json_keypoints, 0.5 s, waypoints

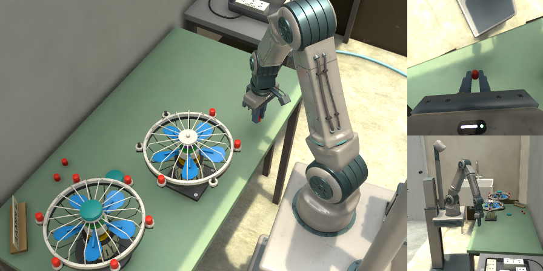R 321 -253 61, 1 0 -100, 38 92 0, 16. Base. Camera 97 746 1199, 24 -59 -77, -93 -37 0
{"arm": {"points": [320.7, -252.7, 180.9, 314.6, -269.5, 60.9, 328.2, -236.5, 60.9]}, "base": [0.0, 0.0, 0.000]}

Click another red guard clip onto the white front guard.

{"arm": {"points": [330.6, -111.8, 318.6, 325.5, -120.9, 198.6, 335.4, -103.0, 198.6]}, "base": [-0.1, 0.0, 0.000]}
